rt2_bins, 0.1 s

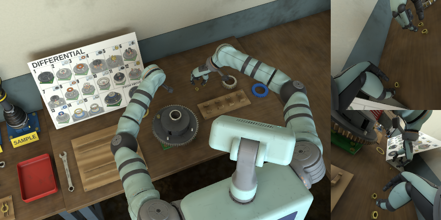R 639 -156 45, 0 0 -100, 41 91 0, 14, tips 12 21 104, 13 57 106, 5 37 62. L 702 13 50, 10 16 -98, -81 58 1, 12, tips 13 -22 104, 12 -57 106, 5 -36 62. Base. Camera -86 269 1180, 49 -18 -85, -37 -93 -1

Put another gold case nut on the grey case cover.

0 128 128 128 128 128 128 211 128 128 128 128 128 128 128 128 128 129 128 127 127 129 129 218 128 128 128 128 128 128 128 128 128 128 128 128
